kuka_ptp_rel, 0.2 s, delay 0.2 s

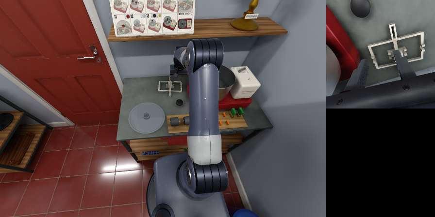R joints 2 54 60 -2 58 6, 663 -24 169, 14 -3 -99, 12 99 -1, 50. Torso joints 539. Base. Camera 13 146 773, 57 -6 -82, -11 -99 0

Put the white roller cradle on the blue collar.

PTP_REL {A1 -0.99, A2 7.09, A3 -9.80, A4 -0.35, A5 2.23, A6 1.53}
